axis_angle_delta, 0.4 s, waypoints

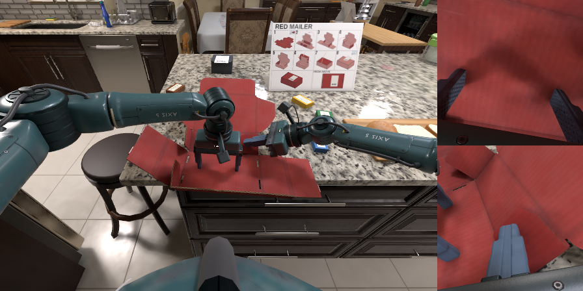R 545 -93 955, 30 83 -47, 94 -34 0, 0. L 472 2 930, 5 0 -100, 9 100 0, 99. Base. Head 0 43. Camera 109 1 1348, 73 0 -68, 0 -100 0

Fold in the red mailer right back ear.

right position: 0.1 0.0 -0.1
left position: 0.0 0.0 -1.5; rotation: 0.98 0.15 0.16 0.6; gripper: 10.0
base: 0.0 0.0 0.0
